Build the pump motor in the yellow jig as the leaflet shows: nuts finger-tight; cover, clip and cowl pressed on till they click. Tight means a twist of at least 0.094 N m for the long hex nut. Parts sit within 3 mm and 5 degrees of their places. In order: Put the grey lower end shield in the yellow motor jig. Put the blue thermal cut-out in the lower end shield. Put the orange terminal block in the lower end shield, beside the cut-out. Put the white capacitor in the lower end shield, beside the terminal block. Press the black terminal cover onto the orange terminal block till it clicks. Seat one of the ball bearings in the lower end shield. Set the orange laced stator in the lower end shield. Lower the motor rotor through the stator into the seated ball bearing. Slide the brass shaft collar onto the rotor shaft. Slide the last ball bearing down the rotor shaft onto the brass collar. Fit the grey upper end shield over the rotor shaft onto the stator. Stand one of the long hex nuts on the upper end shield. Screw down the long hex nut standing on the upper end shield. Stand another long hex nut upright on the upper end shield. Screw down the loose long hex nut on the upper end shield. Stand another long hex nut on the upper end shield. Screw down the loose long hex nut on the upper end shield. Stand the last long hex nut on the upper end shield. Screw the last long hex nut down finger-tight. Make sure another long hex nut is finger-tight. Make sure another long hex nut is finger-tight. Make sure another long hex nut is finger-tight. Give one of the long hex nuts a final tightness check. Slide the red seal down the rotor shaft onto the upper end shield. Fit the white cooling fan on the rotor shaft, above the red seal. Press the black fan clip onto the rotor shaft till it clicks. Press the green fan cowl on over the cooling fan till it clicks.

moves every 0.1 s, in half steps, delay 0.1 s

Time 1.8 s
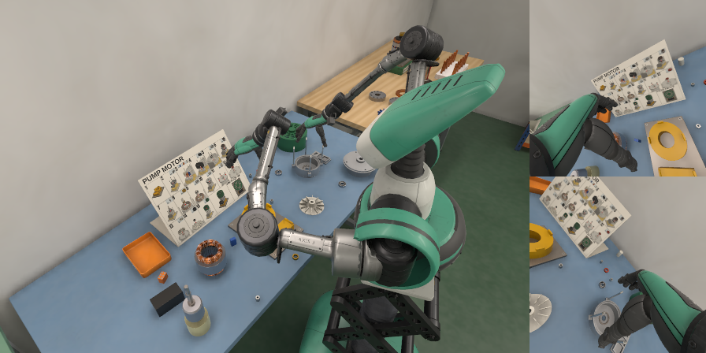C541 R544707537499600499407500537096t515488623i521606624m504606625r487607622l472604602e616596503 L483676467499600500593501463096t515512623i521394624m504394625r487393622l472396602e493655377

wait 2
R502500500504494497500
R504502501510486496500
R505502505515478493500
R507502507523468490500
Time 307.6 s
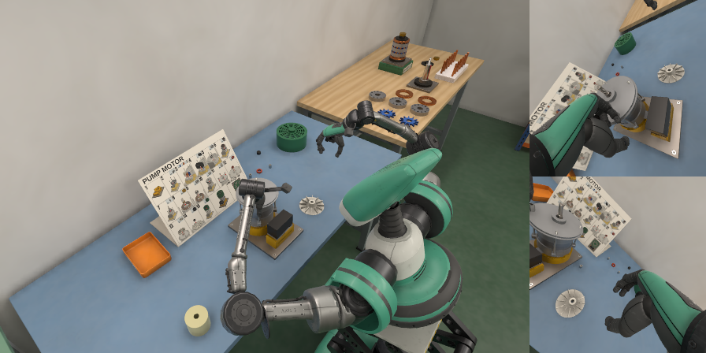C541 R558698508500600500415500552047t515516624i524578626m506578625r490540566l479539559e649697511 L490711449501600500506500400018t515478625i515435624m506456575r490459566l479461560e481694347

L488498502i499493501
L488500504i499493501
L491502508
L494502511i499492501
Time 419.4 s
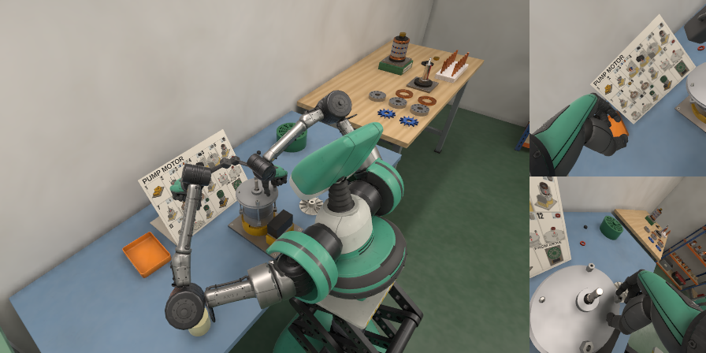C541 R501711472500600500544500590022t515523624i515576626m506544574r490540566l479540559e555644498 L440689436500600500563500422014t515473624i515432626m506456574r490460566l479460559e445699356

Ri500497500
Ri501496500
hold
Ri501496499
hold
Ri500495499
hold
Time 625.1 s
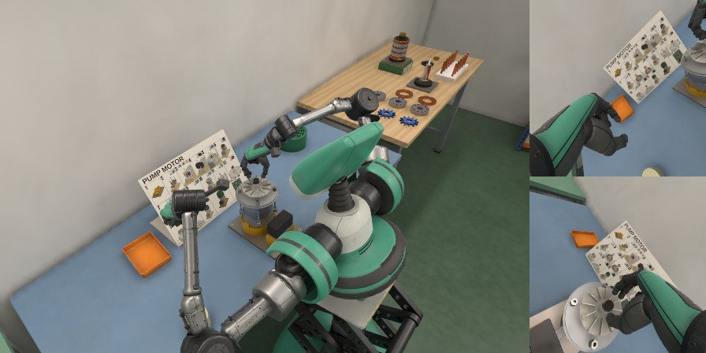C541 R488695475500600499402500520039t515520624i524574625m506574625r490540565l478539559e584654519 L442680404500600500563500422014t515473624i515432626m506456574r490460566l479460559e464689323

R522510575500516500500e547520515
R530524596500520500500
R531526602500522500500
R531528602500522500500
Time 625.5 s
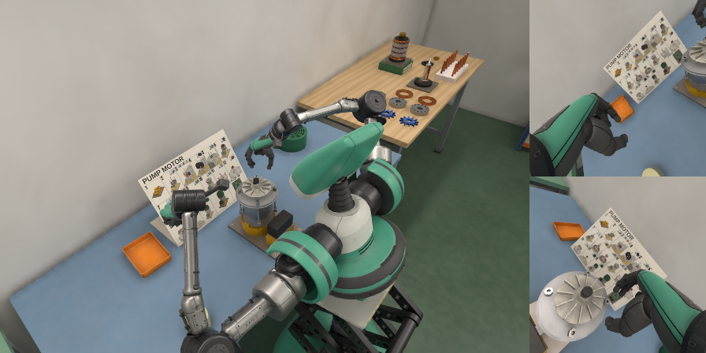C541 R493697491499600498405500531047t515516624i524578625m506578625r490540566l478539559e592658521 L442680404500600500562500422014t515473624i515432626m506456574r490460566l479460559e464689323

R531528602502522500500
R531528602502522500500e546534507
R531528602502524500500e543528503
R531526602502524500500
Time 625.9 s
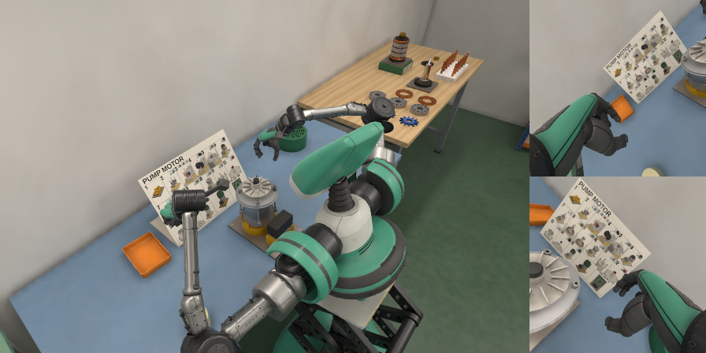C541 R499703513499600499411500546048t515516624i524578625m506578625r490540566l478539559e603666524 L442680404500600500562500422014t515473624i515432626m506456574r490460566l479460559e464689323

R531528602502522498500
R531530604500522498500
R531528604500522500500
R531526602502522500500
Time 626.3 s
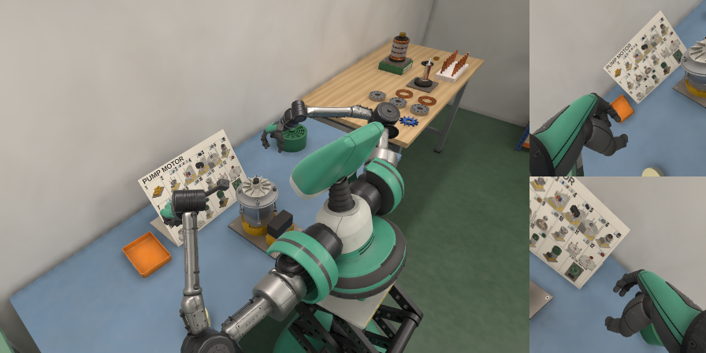C541 R505709534499600498420500559048t515516624i524578625m506578625r490540566l478539559e610673525 L442680404500600500563500422014t515473624i515432626m506456574r490460566l479460559e464689323

R531526602502522500500
R531528602502522500500e510510498
R531528604502524500500
R529526603502524500500
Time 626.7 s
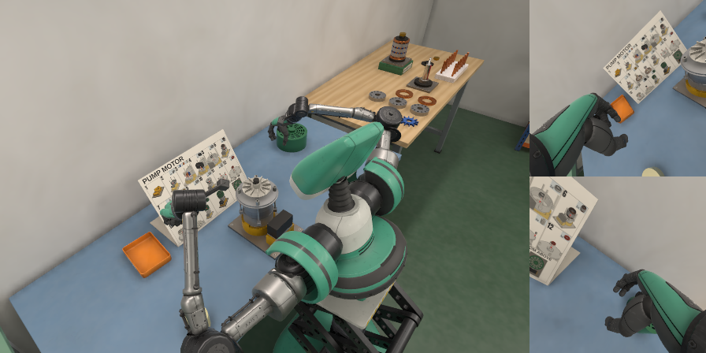C541 R511715555499600499430500571048t515516624i524578625m506578625r490540566l478539559e613678525 L442680404500600500562500422014t515473624i515432626m506456574r490460566l479460559e464689323

R531528602502522500500
R531528602502522500500
R531526604502522500500
R529526603502522500500
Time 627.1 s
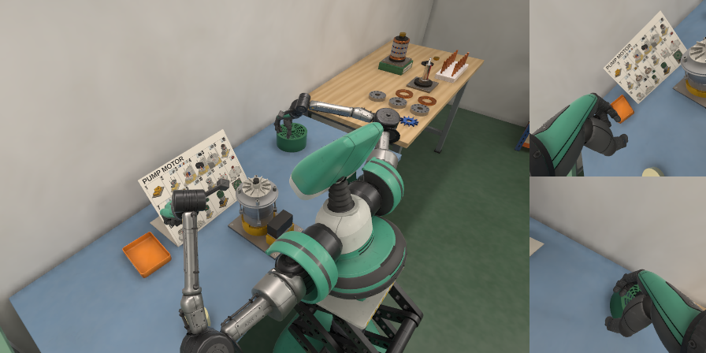C541 R518720577500600499442500582048t515516624i524578625m506578625r490540566l478539559e612680526 L442680404500600500562500422014t515473624i515432626m506456574r490460566l479460559e464689324

R529526603502522500500
R531526602502524500500e467494507
R531526602502524500500
R528524595502520500500
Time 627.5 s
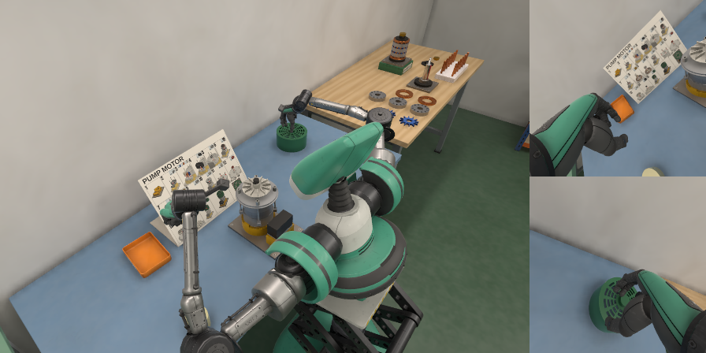C541 R524726598500600499456501590048t515516624i524578625m506578625r490540566l478539559e607680527 L442680404500600500563500422014t515473624i515432626m506456574r490460566l479460559e464689323

R524526583502518500500
R514524561502514502500
R508522537502508502500
R503512518
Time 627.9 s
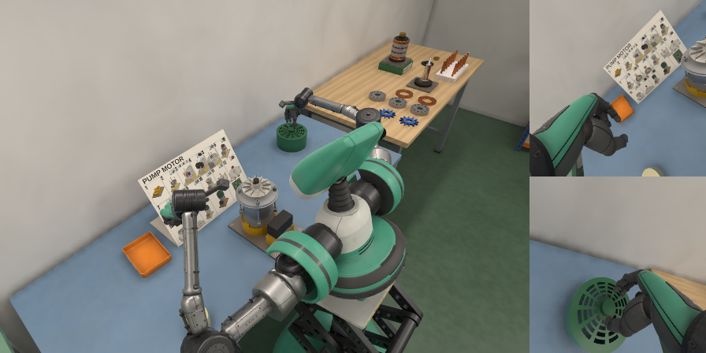C541 R528731613500600499467501594048t515516624i524578625m506578625r490540566l478539559e598681529 L442680404500600500563500422014t515473624i515432626m506456574r490460566l479460559e464689323

R501502506502502500500
hold
hold
hold
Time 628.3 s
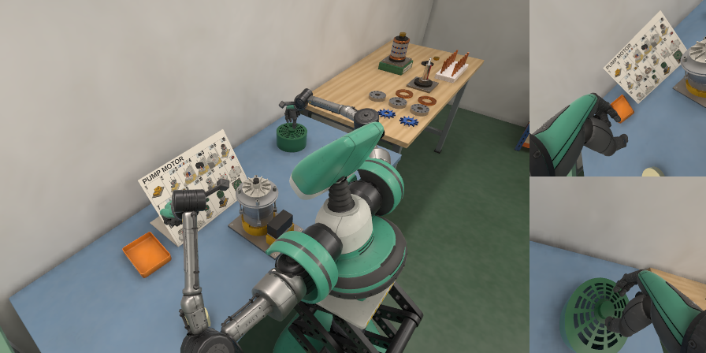C541 R528732615500600500468500595048t515516624i524578625m506578625r490540566l478539559e596682530 L442680404500600500563500422014t515473624i515432626m506456574r490460566l479460559e464689323

R502502498
R503504493
R503506491
R501506492
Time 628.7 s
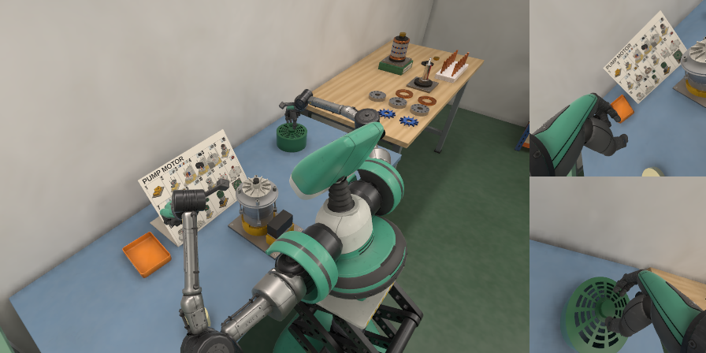C541 R529733614500600500468500595048t515516624i524578625m506578625r490540566l478539559e597682530 L442680404500600500563500422014t515473624i515432626m506456574r490460566l479460559e464689323

R501508496
R500510498
R500512500
R500512498
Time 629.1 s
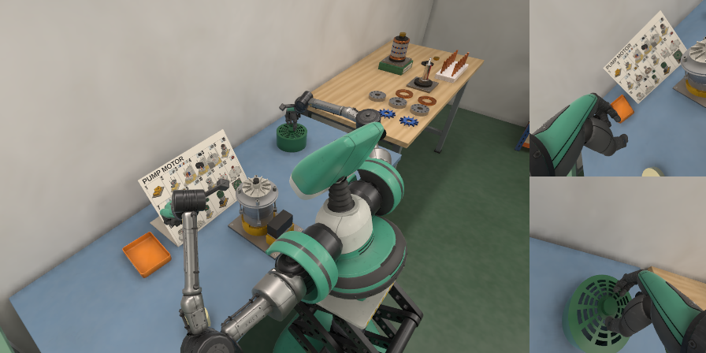C541 R529735613500600500468500595048t515516624i524578625m506578625r490540566l478539559e598682530 L442680404500600500563500422014t515473624i515432626m506456574r490460566l479460559e464689323

R500510500
R502510500
R500510500
R500512500
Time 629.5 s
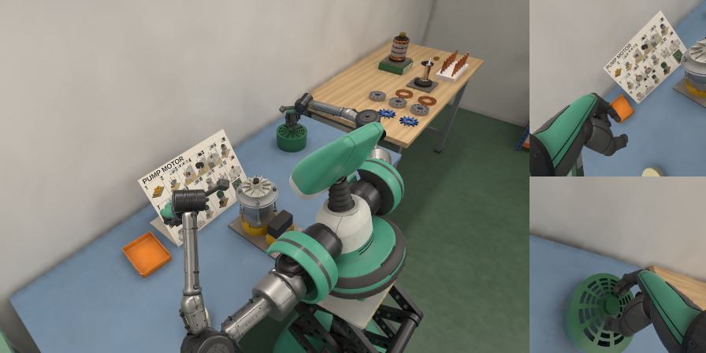C541 R529737613500600500468500595048t515516624i524578625m506578625r490540566l478539559e598683530 L442680404500600500563500422014t515473624i515432626m506456574r490460566l479460559e464689323

R500510500
R500510500
R500510498
R500512500
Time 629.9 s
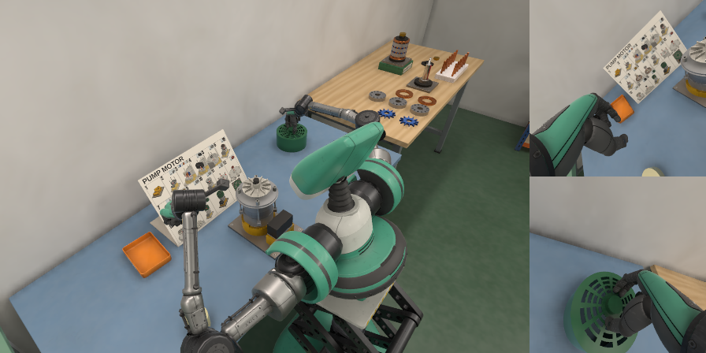C541 R529740613500600500468500595048t515516624i524578625m506578625r490540566l478539559e598684530 L442680404500600500563500422014t515473624i515432626m506456574r490460566l479460559e464689323

R500500500
hold
hold
hold
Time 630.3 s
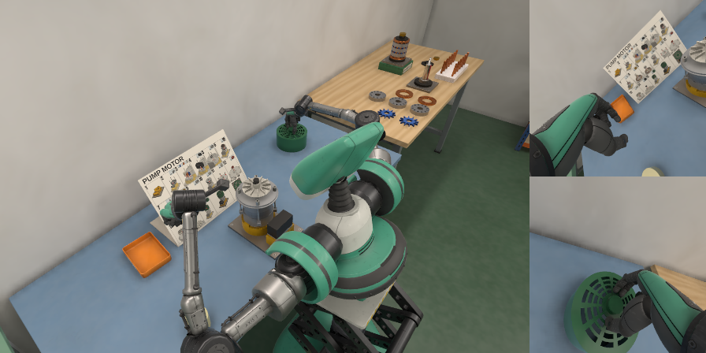C541 R529740613500600500468500595048t515515624i524578625m506578625r490540566l478539559e598684530 L442680404500600500563500422014t515473624i515432626m506456574r490460566l479460559e464689323

hold
R502500500
Rt500503500i500498500m500498500
R502500500t500506500i500495500m500495500
R504498499
Rt500505500i500495500m500495500
Rt500504500i500496500m500495500
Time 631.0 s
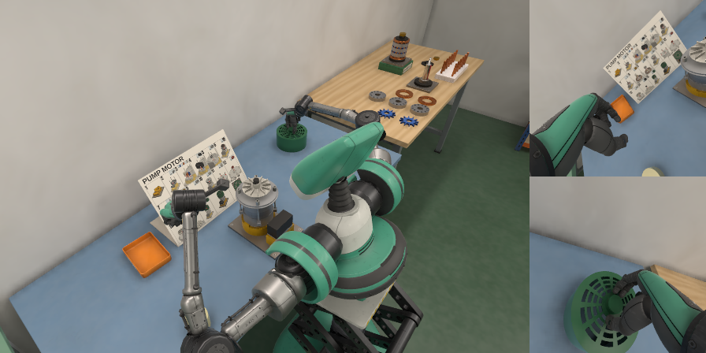C541 R529740613500600500468500595040t515519624i524574625m506574625r490540566l478539559e598684530 L442680404500600500563500422014t515473624i515432626m506456574r490460566l479460559e464689323

Rt500504500i500496500m500495500
R500500498t500504500i500495500m500495500
Rt500505500i500501500m500500499
Rt501514497i499494499m500494498r500500499l501500499
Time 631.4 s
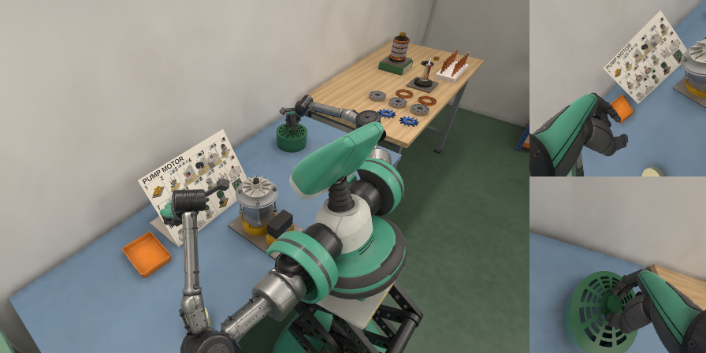C541 R529740613500600500468500595032t515523625i524570625m506570626r490540566l478539559e598684530 L442680404500600500563500422014t515473624i515432626m506456574r490460566l479460559e464689323

Rt503530489i498486496m499486494r500500497l501500497
Rt505542480i497477493m499478491
Rr500500497
Rt505541481i497476492m500478491r500500497l500500498
Rt505540481l500500498
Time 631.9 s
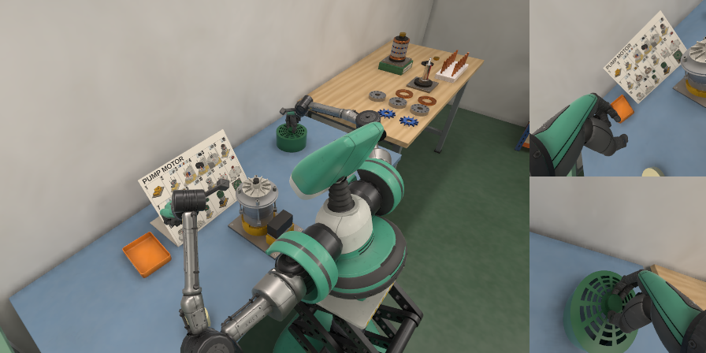C541 R529740613500600500468500595027t515527624i524570625m506568625r490540563l479539557e598684530 L442680404500600500563500422014t515473624i515432626m506456574r490460566l479460559e464689323

Rr500500497l501501498
Rr500501497l501501498
hold
R500496500r500501498l500500498
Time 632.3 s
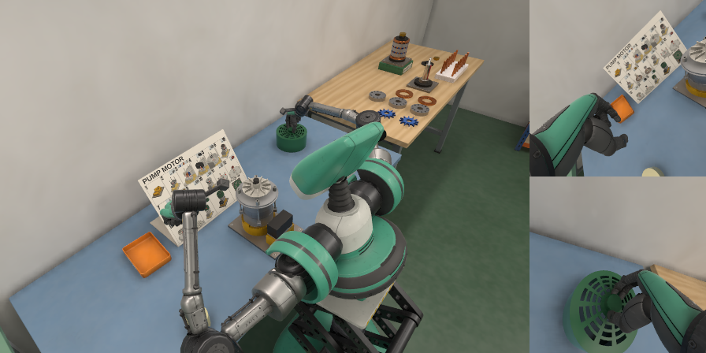C541 R529740613500600500468500595027t516527624i526569625m507568625r490540559l479540554e598684530 L442680404500600500563500422014t515473624i515432626m506456574r490460566l479460559e464689323

R500480500
R499460496
R491444469500494500500r499501499l500501499
R482438436500490500500
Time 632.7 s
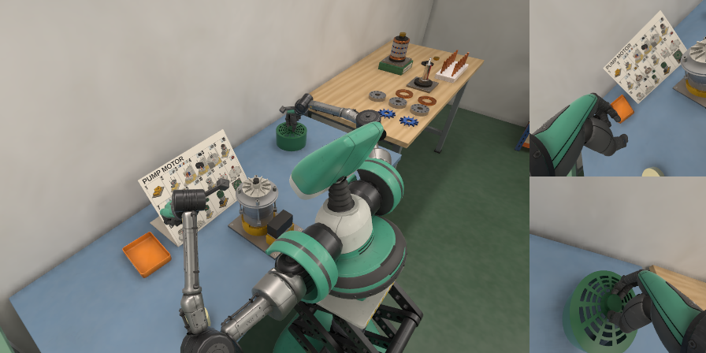C541 R529736613500600500468500595027t515527624i526569625m507568625r490541558l479540552e599683530 L442680404500600500563500422014t515473624i515432626m506456574r490460566l479460559e464689323

R474438413500486500500
R470440404500484500500r500501499l500501499
R469442398498482500500
R469444398498482500500
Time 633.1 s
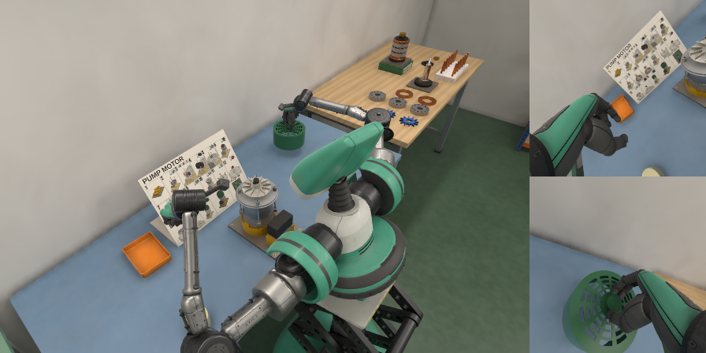C541 R525725598500600501460499591027t515527624i526569625m507568625r490542557l478542551e607680528 L442680404500600500562500422014t515473624i515432626m506456574r490460566l479460559e464689323

R469442398498484500500e517484491
R469442398498484500500e511480492
R469442396498482500500e505480493
R469442396498482500500e501478494
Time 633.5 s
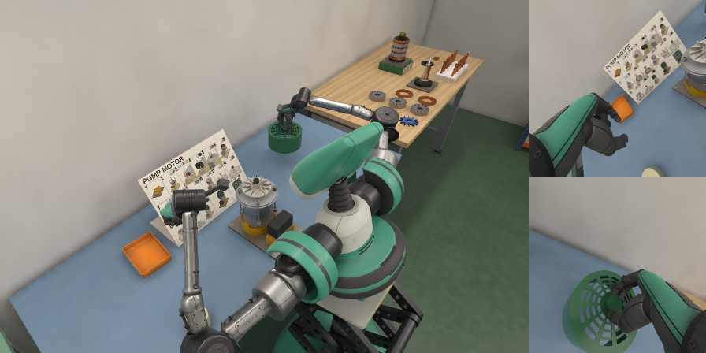C541 R518713577500600501449499586027t515527624i526569625m507568625r490542556l478542551e611678526 L442680404500600500563500422014t515473624i515432626m506456574r490460566l479460559e464689323

R469444398498484498500
R467440398498484498500t506541481r500501500
R469442398500482500500
R469442398500482500500
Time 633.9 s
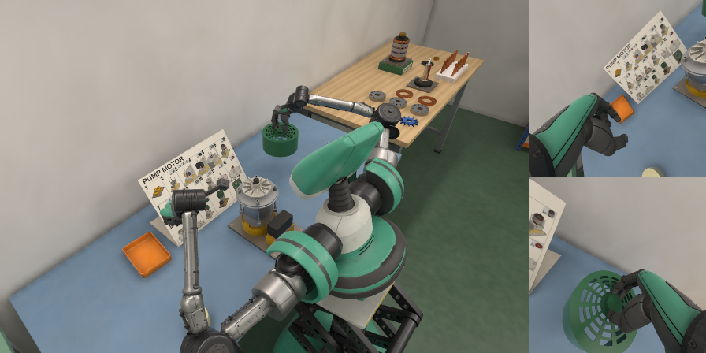C541 R512702556500600500440500580027t516527624i526569625m507568625r490542556l478542551e611673525 L442680404500600500563500422014t515473624i515432626m506456574r490460566l479460559e464689323

R469442398498482500500
R469442398498484500500e472458490
R470442400498484500500
R469442398500484500500e462464492
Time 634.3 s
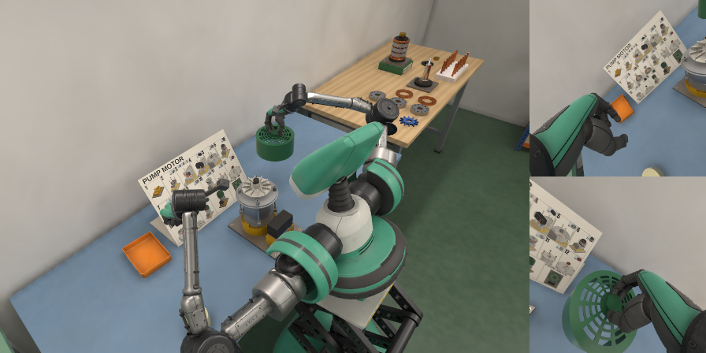C541 R506691535500600500430500572027t516527624i526569625m507568625r490543556l478542551e606667523 L442680404500600500563500422014t515473624i515432626m506456574r490460566l479460559e464689323

R472444399500482500500e456468493
R470444400498482500500
R470442400498484500500
R470442400500484500500
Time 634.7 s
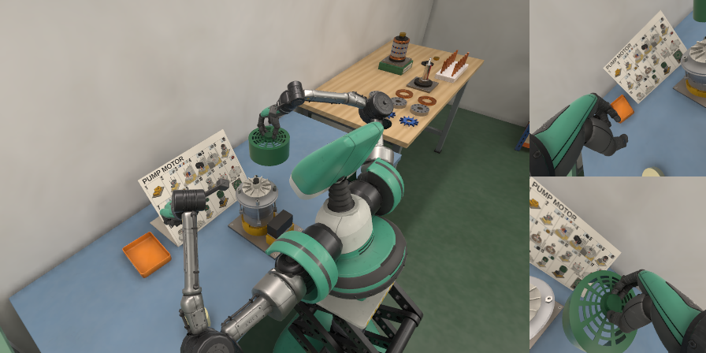C541 R500680515500600500422500563027t516527624i526569625m507568625r490543556l478542551e598659521 L442680404500600500563500422014t515473624i515432626m506456574r490460566l479460559e464689323

R470444400500484500500e444464479
R472444399500484500500e439466475
R472446399498484500500e440464469
R470454400498484500500e448462464
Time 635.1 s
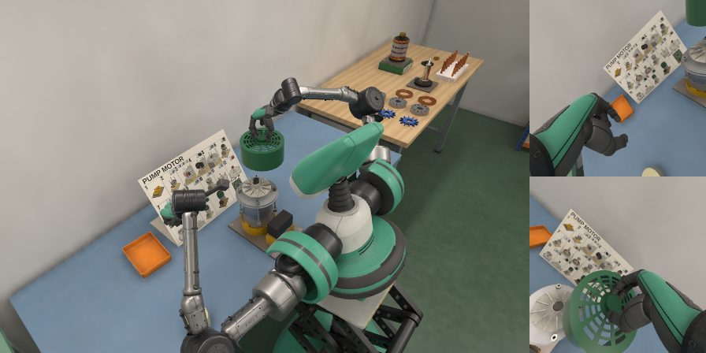C541 R494669494500600500415500553027t516526624i526569625m507568625r490543556l478542551e586651517 L442680404500600500563500422014t515473624i515432626m506456574r490460566l479460559e464689323

R474498413500486500500
R481548434500488500500
R490586465
R496594490
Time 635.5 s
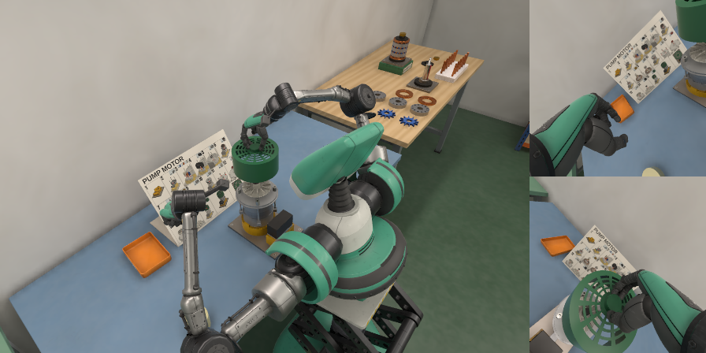C541 R488668476500600501410500545027t517526624i526569625m507568625r490543556l478542551e578647512 L442680404500600500563500422014t515473624i515432626m506456574r490460566l479460559e464689323

R502578500e507522519
R502554500e508512511
R502526500
R502508500
